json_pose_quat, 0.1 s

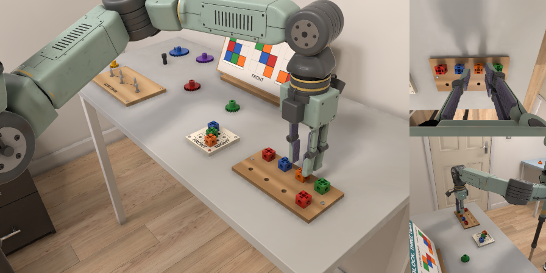R 729 -126 58, 0 0 -100, 20 -98 0, 31. Camera 370 -553 475, 30 78 -55, 91 -41 -8
{"arm": {"position": [0.729, -0.126, 0.058], "rotation": [0.000, 0.995, 0.101, 0.001], "gripper": 0.031}}

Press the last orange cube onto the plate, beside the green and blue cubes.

{"arm": {"position": [0.729, -0.127, 0.055]}}
